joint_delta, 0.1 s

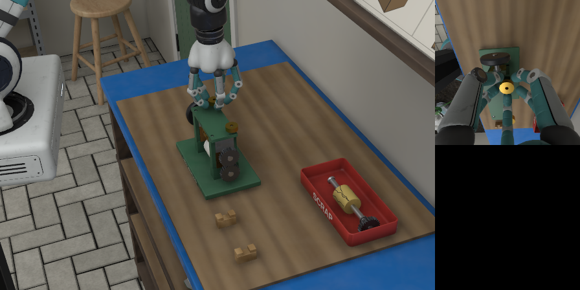R joints -34 34 111 0 35 79, 474 275 154, 0 0 -100, 71 -71 0, 34, tips 0 -25 146, 24 -7 146, 15 20 147, -14 20 147, -24 -8 147. Torso joints 780. Base. Camera 362 -1067 986, 7 81 -58, 99 -12 -6

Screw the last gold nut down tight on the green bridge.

R500500501499500241499i500500500m500500500r500501500l500500500 B500500500
